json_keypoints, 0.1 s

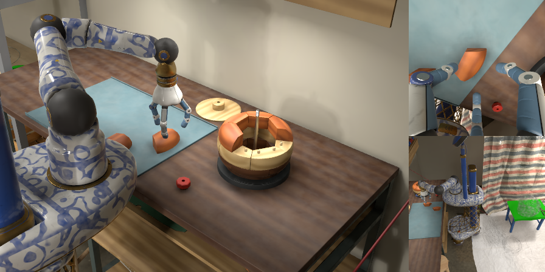R 444 66 85, 0 -1 -100, 5 -100 1, 78, tips 0 -47 147, 41 24 147, -41 23 147. Base. Camera -484 -912 918, 63 56 -54, 67 -74 1
{"arm": {"points": [443.9, 67.5, 204.8, 441.5, 114.9, 84.1, 446.6, 16.6, 85.5], "thumb": [0.0, -47.5, 146.7], "index": [40.9, 24.0, 146.7], "middle": [-40.6, 23.1, 146.6]}, "base": [0.0, 0.0, 0.000]}

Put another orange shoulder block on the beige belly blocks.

{"arm": {"points": [441.4, 69.6, 200.6, 439.6, 117.0, 79.8, 444.2, 18.7, 81.3], "thumb": [0.0, -47.2, 146.7], "index": [40.8, 23.9, 146.8], "middle": [-40.8, 22.7, 146.2]}}
